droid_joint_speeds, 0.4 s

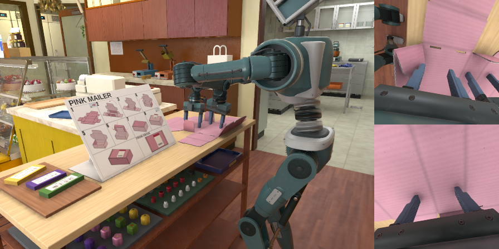R joints 72 5 -87 60 80 -75 -36, 527 38 16, 0 17 -98, -100 -2 0, 78. L joints 85 32 -105 123 65 -73 5, 364 66 53, 18 -9 -98, 98 1 18, 50. Torso joints 430. Base. Camera -247 1150 430, 56 -77 -29, -81 -58 -2

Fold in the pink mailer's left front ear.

[0.00, 0.00, 0.00, 0.00, 0.00, 0.00, 0.00, 0.27, -0.04, -0.04, 0.00, -0.04, 0.03, 0.01, 0.00, 0.41, 0.000, 0.000, 0.000, 0.000]
